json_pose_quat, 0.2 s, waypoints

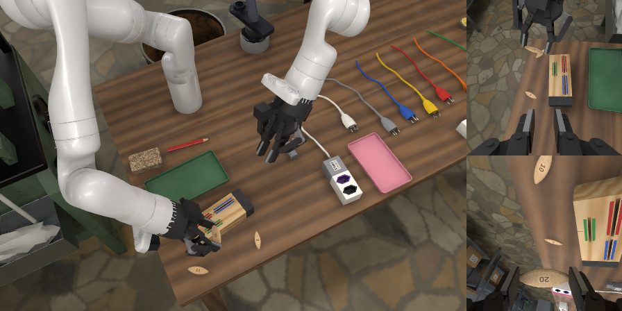R 504 -553 991, 37 46 -81, -91 35 -21, 55. L 470 -352 1104, 10 -60 -79, -99 1 -14, 22. Camera 778 -645 1819, -42 27 -87, 62 78 -5
{"right": {"position": [0.504, -0.553, 0.991], "rotation": [0.299, -0.565, 0.765, 0.080], "gripper": 0.055}, "left": {"position": [0.470, -0.352, 1.104], "rotation": [0.180, 0.649, -0.689, 0.268], "gripper": 0.022}}

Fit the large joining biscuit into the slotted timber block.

{"right": {"position": [0.488, -0.553, 0.999], "rotation": [0.359, -0.471, 0.800, 0.098], "gripper": 0.047}, "left": {"position": [0.473, -0.394, 1.089], "rotation": [0.242, 0.709, -0.598, 0.286]}}
